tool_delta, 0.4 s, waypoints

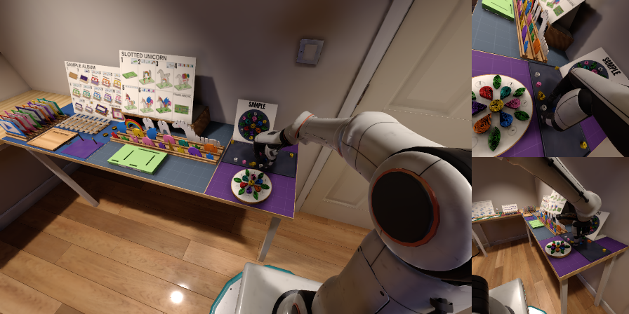R 120 576 534, 0 100 1, -58 -1 81, 13, tips 22 42 176, 22 90 178, 9 62 105, -14 57 93, -30 56 84. Camera 611, 0 71 70, 100 0 0

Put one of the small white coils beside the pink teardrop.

R505502503501500499496t499503501i500497500m500500501r499500500l500500501
